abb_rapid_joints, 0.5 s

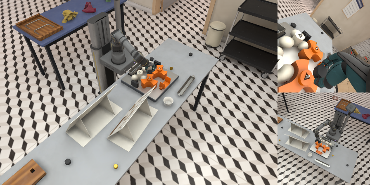R joints 50 29 35 74 22 78 -96, 508 -101 191, 9 -2 -100, 34 94 2, 32, tips 12 16 105, 20 61 105, 5 60 105. Torso joints 470. Base. Camera 1196 -1126 1334, -41 52 -75, 78 62 1
MoveAbsJ [50.3,28.9,34.8,73.6,22.4,78.0,-95.6], vmax, fine, tool0;
g_MoveTo 32.1;
Set_thumb [12.4,16.1,104.7];
Set_index [20.1,61.2,105.5];
Set_middle [5.4,60.3,105.3];
Set_torso [469.9];
Set_base [0.0,0.0,0.0];

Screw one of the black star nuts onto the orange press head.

MoveAbsJ [47.6,33.7,33.2,72.1,19.8,78.9,-93.1], vmax, fine, tool0;
g_MoveTo 17.1;
Set_thumb [13.3,27.3,102.9];
Set_index [19.3,55.0,104.4];
Set_middle [5.4,55.9,104.2];
Set_base [0.1,-0.2,0.0];
